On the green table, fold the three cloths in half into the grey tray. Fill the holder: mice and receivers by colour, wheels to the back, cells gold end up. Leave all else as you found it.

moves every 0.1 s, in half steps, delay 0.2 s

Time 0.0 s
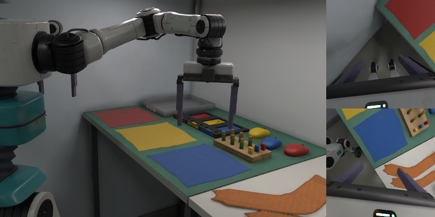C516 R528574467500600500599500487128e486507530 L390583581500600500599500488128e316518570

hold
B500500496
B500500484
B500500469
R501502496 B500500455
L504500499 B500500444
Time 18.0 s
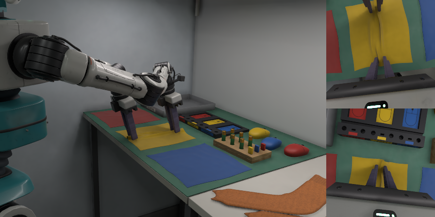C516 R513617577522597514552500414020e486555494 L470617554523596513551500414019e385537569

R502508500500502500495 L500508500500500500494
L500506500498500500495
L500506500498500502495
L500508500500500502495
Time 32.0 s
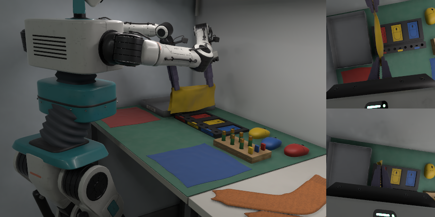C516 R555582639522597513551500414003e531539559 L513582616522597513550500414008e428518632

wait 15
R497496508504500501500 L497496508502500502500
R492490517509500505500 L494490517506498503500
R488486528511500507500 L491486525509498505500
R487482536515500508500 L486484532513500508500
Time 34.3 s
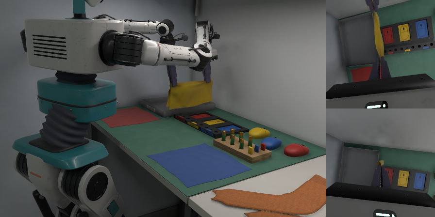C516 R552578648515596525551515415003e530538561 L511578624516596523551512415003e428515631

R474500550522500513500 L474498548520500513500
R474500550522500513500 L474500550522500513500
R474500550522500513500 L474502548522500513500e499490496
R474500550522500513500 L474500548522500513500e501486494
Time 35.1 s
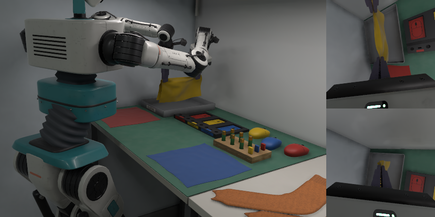C516 R541577670497583556544551426003e527545563 L500577646499585552545547424003e428511630

R470502548520500511500 L471502550520500513500
R472502548520500511500 L472502548520500511500
R472506548519500509500 L472506546517500510500
R474512546517500510500 L472512546517500510500
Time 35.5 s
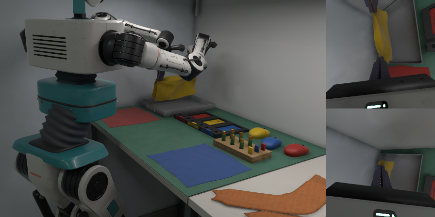C516 R536578680490574567539565434003e523549566 L494578655492577564540561431003e428512630

R476518544515500510500 L474518544515498510500
R475520542515502508500 L475520540513498508500e500508502
R479520535513502506500 L481518535511500507500
R483516526509500505500 L484516528509502505500
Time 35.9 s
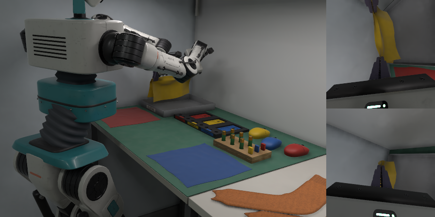C516 R529580692484562577533577445003e517551569 L488580667486566574535574442003e427514632

R489512522506500503500 L487514520507500505500
R490508515505500503500 L492510513505500503500
R497504506 L497504506
R498500502502500500500 L498500502502500500500
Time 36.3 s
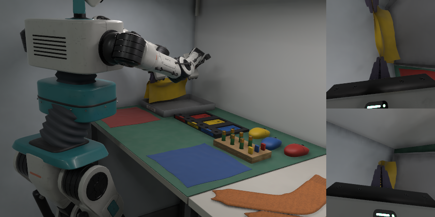C516 R525584698482555581529582451003e512552573 L484584674483559579531579447003e427516633

R500500500
hold
hold
hold
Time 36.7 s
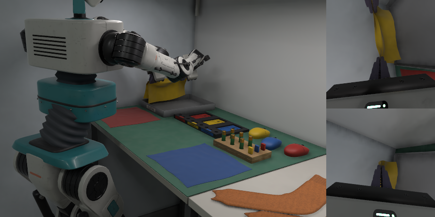C516 R525585699481554582529583452003e511552573 L483585675483558580531580448003e427516633

hold
hold
hold
hold
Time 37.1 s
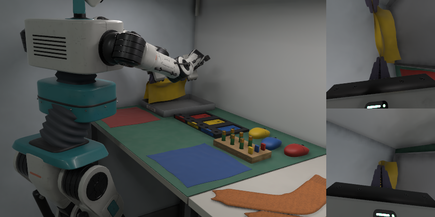C516 R525585699481554582529583452003e511552573 L483585675483558580531580448003e427516633

hold
hold
hold
R500504500 L500504500
R502508502 L502510500
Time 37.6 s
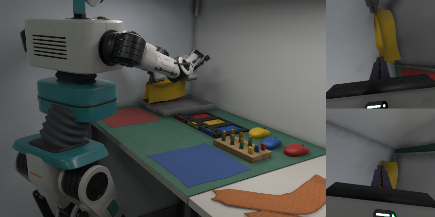C516 R525585699481554582529583452003e512552573 L483585675483558580531580448003e427516633

R502514502 L504516501498500500500
R504518499 L504518499
R506522497 L506522497498500498500
R507522495 L507522493
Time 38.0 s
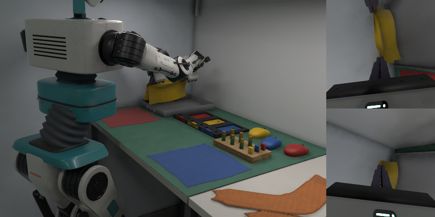C516 R525587699481554582529583452003e511552574 L484587675483559579531579448003e427518633

R509520489498500500500 L509520489498500498500
R512516482498500498500 L512516484495500497500
R513512480498500498500 L513512480
R513510478496500499500 L513510478496500499500
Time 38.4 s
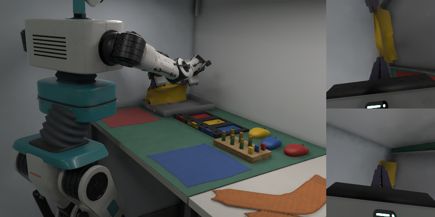C516 R526591698481554582529583452003e511553573 L485591673483560578532578447003e428521632

R513508478494500497500 L513508478496500499500
R513510478494500497500 L513508478495500497500
R513512478495500497500e520508481 L513512478495500497500
R513512480495500497500 L513512480495500497500
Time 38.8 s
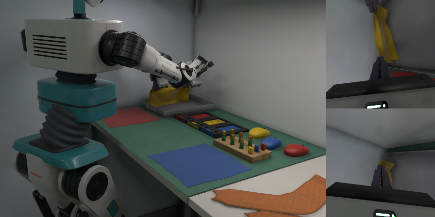C516 R530594693483558580530580448003e514557569 L489594668484563576533576444003e430523630

R511514480 L511514480495500497500
R509514481496500499500 L509516481495500497500
R512516482495500497500 L511516480495502497500
R512516482495500497500 L512516482494502497500
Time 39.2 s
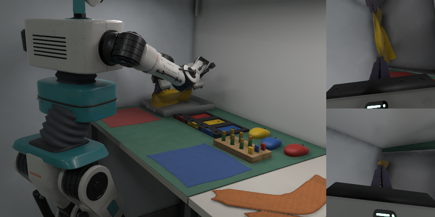C516 R532596689484560578532578446003e517559565 L491596664486566574535573441003e432525628

R512520482494500497500 L512518482494500497500e507504491
R512518482 L512518482494500497500
R510518483496500499500 L510518485495500497500
R510520483494500497500 L510520483495500497500
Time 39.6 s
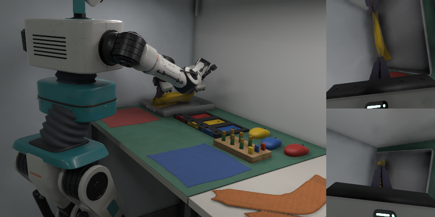C516 R535600684485564575534575443003e519561563 L494601659488570571537569438003e433526627

R510518485495500497500 L510520483494500497500
R510520485495500497500 L510518485494500497500
R510520485494500497500 L510518485493500495500
R510520485494500497500 L510520483493500495500
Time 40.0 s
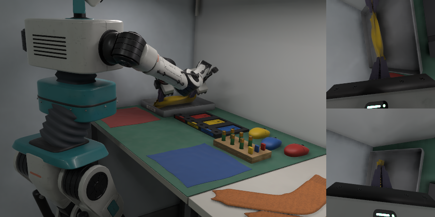C516 R537605680487567573535572440003e520562561 L496605656490573568538566435003e434529625

R510520485495500497500 L510520485495500497500
R508520485495500497500 L510520485495500497500
R508518487495500497500 L508518487495500497500
R507514489495500497500 L507516491495500497500
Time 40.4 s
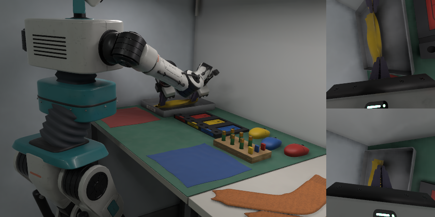C516 R539609677489570570537568437003e521563559 L498609652492576564540562432003e435531624

R505512491496500499500 L505512493e498516500
R503508495 L503508494e496514501
R502504498 L502504498498500500500e498508500
hold
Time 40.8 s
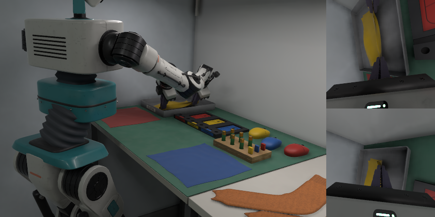C516 R541612674490573568538566435003e521564558 L499613650493578562541559431003e435534623

hold
hold
R500500500500500498517 L500500500500500500517
hold
hold
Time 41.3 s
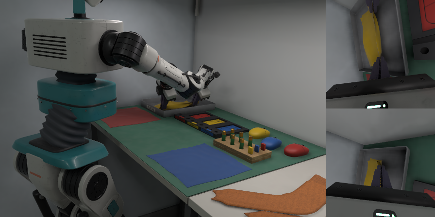C516 R541613674490573568538566435003e521564558 L500613650493578562541559430003e435535623

hold
hold
hold
R500498500 L500498498
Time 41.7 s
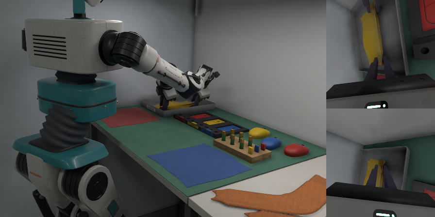C516 R541613674490573568539566435020e521564558 L500613650493578562541559430020e435535623

R502494498 L502494498
R503490494498498498500 L503490495500500498503
R503488490496498499503 L503486490497500496500
R502482486494500497506 L502482486491500495506
R503476479489500493500 L506476481487500494500
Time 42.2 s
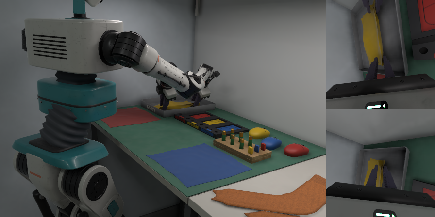C516 R541612674490573567539565435020e522564558 L500612649494578562542558430020e435534624

R508470473487500492510 L509472477485500492506
R512468466485500490500 L512468472485500490500
R519472461483502490505 L514470472482500488504
R521472461483502490500 L516474470483502490500
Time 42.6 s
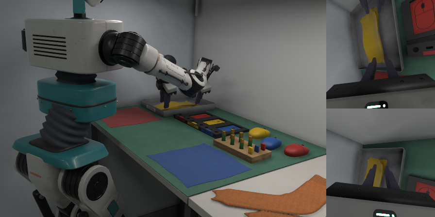C516 R542606669493578562542558430031e525562556 L501606645498584555544550425032e433531627

R525476458483504490504 L518474471485504490505
R525476458483506490500 L518476471485506490500
R524476456483508490505 L517478474483508492504
R524478456483510492500 L519478473483510492500
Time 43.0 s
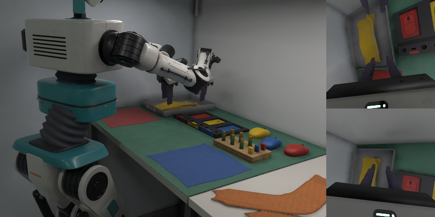C516 R546600660501586551544545423040e529557554 L505600638506590543546536419041e430527631

R526480456483512492503 L519478475485512492504
R526480456483512492500e514474496 L519480475487514492500
R528482454483514492504 L519482475487516494503
R528484454483518494500e505488495 L519484477487516496500e495494505
